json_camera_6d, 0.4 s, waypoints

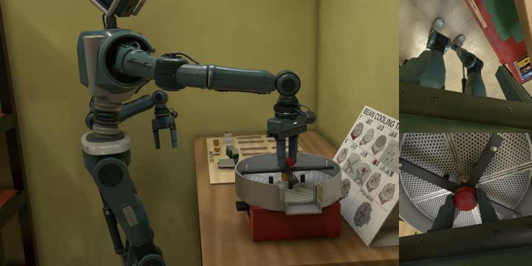R 234 74 1201, 5 97 25, -75 20 -64, 36. L -145 54 1947, 12 99 1, 65 -7 -75, 110. Base. Camera 549, -5 -97 -24
{"right": {"position": [0.234, 0.074, 1.201], "rotation": [0.664, 0.152, -0.732, -0.746, 0.199, -0.636], "gripper": 0.036}, "left": {"position": [-0.145, 0.054, 1.947], "rotation": [0.749, -0.093, 0.656, 0.653, -0.069, -0.755], "gripper": 0.110}, "base": [0.000, 0.000, 0.000]}

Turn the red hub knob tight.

{"right": {"position": [0.235, 0.074, 1.202], "rotation": [-0.208, 0.242, -0.948, -0.977, -0.012, 0.212], "gripper": 0.026}, "left": {"position": [-0.145, 0.054, 1.947], "rotation": [0.749, -0.093, 0.656, 0.652, -0.069, -0.755], "gripper": 0.110}, "base": [0.000, 0.000, 0.000]}
